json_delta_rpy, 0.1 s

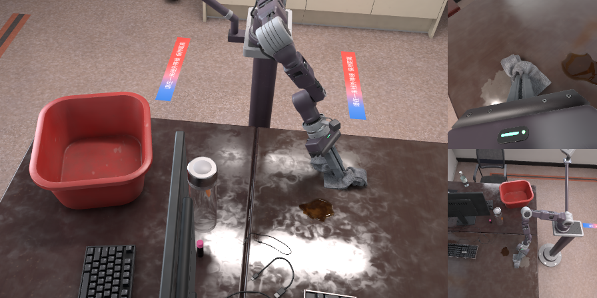R 481 247 19, 31 54 -78, 87 -50 0, 5. Camera 1437 -18 1096, -68 -6 -73, -11 99 2

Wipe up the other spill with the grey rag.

{"arm": {"position": {"x": 7.8, "y": 12.8, "z": 0.1}, "grip": 0.00}}
